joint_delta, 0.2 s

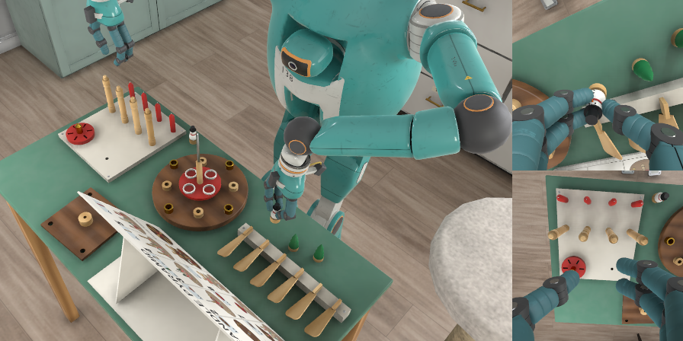R joints 76 88 -47 108 102 -101 -50, 419 -356 244, 0 0 -100, -2 100 0, 36, tips 0 -27 145, 12 26 146, -12 26 146. L joints 99 62 -96 116 -91 61 134, 422 141 74, 6 -11 -99, 50 87 -7, 7, tips 0 12 145, 12 -12 146, -12 -13 146. Torso joints 471. Base. Camera 1012 501 976, -54 -39 -75, -62 78 4

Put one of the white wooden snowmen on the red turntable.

R502502502502502499501501t500501500i500500500m500501500 L516449533404589545192493t500491496i500507497m500507497 T499 B500500500
